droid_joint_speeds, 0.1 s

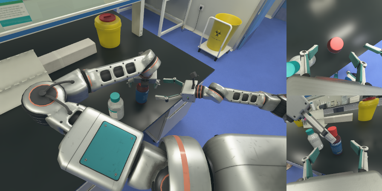R joints 78 8 -83 101 -157 42 29, 541 256 160, 35 87 -35, 93 -37 0, 120. L joints -47 113 62 127 -124 87 36, 551 354 167, 43 1 -90, 2 -100 0, 120. Torso joints 216. Camera -15 385 769, 64 -4 -77, 2 -100 7

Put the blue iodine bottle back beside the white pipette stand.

[-0.01, 0.00, 0.00, -0.01, 0.00, 0.00, 0.00, 0.17, -0.05, 0.18, -0.40, -0.15, -0.06, -0.49, 0.31, 0.16, 0.002]
